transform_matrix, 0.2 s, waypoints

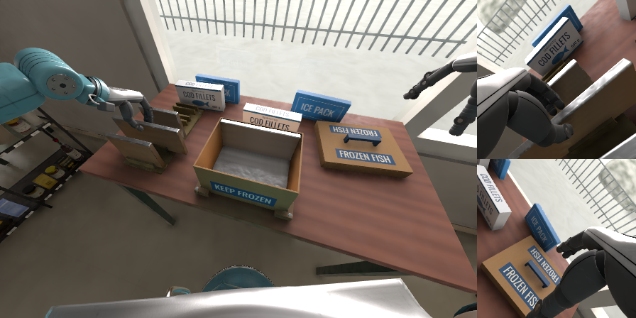R 433 -421 258, 0 0 -100, 100 0 0, 96, tips 15 -12 123, 21 106 124, 4 106 125. L 595 272 121, 0 0 -100, -94 35 0, 26, tips 15 -26 124, 21 -67 126, 4 -68 125. Base. Head -4 53. Camera 181 -5 460, 60 -4 -80, -6 -100 0
right matrix: -0.001 1.000 -0.003 0.433 1.000 0.001 -0.001 -0.421 -0.001 -0.003 -1.000 0.258; gripper: 0.096; thumb: 0.015 -0.012 0.123; index: 0.021 0.106 0.124; middle: 0.004 0.106 0.125
left matrix: -0.346 -0.938 -0.003 0.595 -0.938 0.346 -0.003 0.272 0.003 0.001 -1.000 0.121; gripper: 0.026; thumb: 0.015 -0.026 0.124; index: 0.021 -0.067 0.126; middle: 0.004 -0.068 0.125
base: 0.000 0.000 0.000
head: -0.062 0.930

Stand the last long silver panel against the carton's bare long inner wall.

left matrix: -0.346 -0.938 -0.002 0.596 -0.938 0.346 -0.003 0.272 0.003 0.001 -1.000 0.121; gripper: 0.018; thumb: 0.015 -0.029 0.124; index: 0.021 -0.060 0.125; middle: 0.004 -0.063 0.125
head: -0.063 0.927
